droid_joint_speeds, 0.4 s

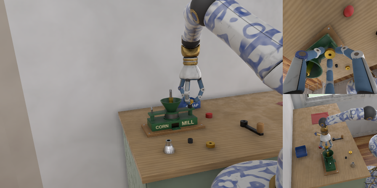R joints -22 48 -40 72 32 72 138, 623 6 115, 0 4 -100, -92 -39 -1, 35, tips 0 -25 147, 22 13 146, -23 12 147. Torso joints 578. Base. Camera -213 364 369, 96 -17 -23, -19 -98 -8

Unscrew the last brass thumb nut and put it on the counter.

[-0.05, 0.04, -0.11, 0.01, 0.10, 0.02, 0.52, 0.75, 0.000, 0.000, 0.000, 0.000, 0.000, 0.000, 0.000, 0.000, 0.000, 0.001, 0.000, 0.000, 0.000]
